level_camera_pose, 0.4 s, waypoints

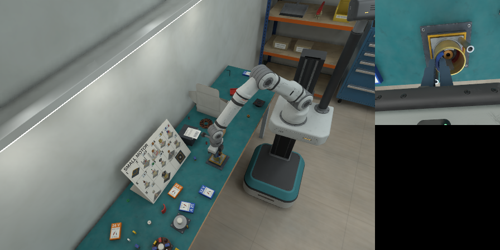R 48 1182 801, 0 100 0, 53 0 85, 7. Base. Camera 1273, -8 74 67, 99 11 0
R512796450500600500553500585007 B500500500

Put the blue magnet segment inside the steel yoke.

R512796450500600500553501585022
